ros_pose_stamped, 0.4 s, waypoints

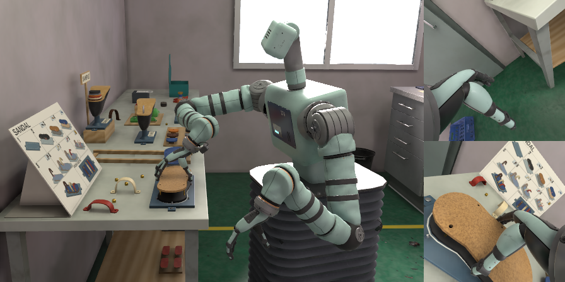R 491 -37 47, 6 4 -100, 97 -25 4, 81, tips 13 -17 100, 18 93 102, 3 94 103. L 367 360 -12, -13 0 -99, -99 0 13, 81, tips 13 10 103, 18 -89 104, 3 -90 105. Base. Camera 722 1275 548, -26 -93 -27, -96 26 1
right_pose: {position: {x: 0.4909, y: -0.0367, z: 0.0467}, orientation: {x: 0.790, y: 0.612, z: 0.034, w: 0.001}}
right_gripper: {position: 0.0806}
right_thumb: {thumb_x: 0.0132, thumb_y: -0.0166, thumb_z: 0.0997}
right_index: {index_x: 0.0176, index_y: 0.0931, index_z: 0.1022}
right_middle: {middle_x: 0.0034, middle_y: 0.0937, middle_z: 0.1031}
left_pose: {position: {x: 0.3669, y: 0.3598, z: -0.0125}, orientation: {x: 0.705, y: -0.706, z: -0.046, w: 0.045}}
left_gripper: {position: 0.0806}
left_thumb: {thumb_x: 0.0127, thumb_y: 0.0103, thumb_z: 0.1033}
left_index: {index_x: 0.0178, index_y: -0.0891, index_z: 0.1043}
left_middle: {middle_x: 0.0034, middle_y: -0.0895, middle_z: 0.1052}
base: {forward: 0.0000, left: 0.0000, turn_left: 0.000}

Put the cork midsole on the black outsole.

right_pose: {position: {x: 0.4909, y: -0.0386, z: 0.0467}, orientation: {x: 0.790, y: 0.612, z: 0.034, w: 0.001}}
right_thumb: {thumb_x: 0.0112, thumb_y: -0.0146, thumb_z: 0.1007}
right_index: {index_x: 0.0181, index_y: 0.0906, index_z: 0.1031}
right_middle: {middle_x: 0.0035, middle_y: 0.0912, middle_z: 0.1040}
left_pose: {position: {x: 0.3669, y: 0.3597, z: -0.0124}, orientation: {x: 0.705, y: -0.706, z: -0.046, w: 0.044}}
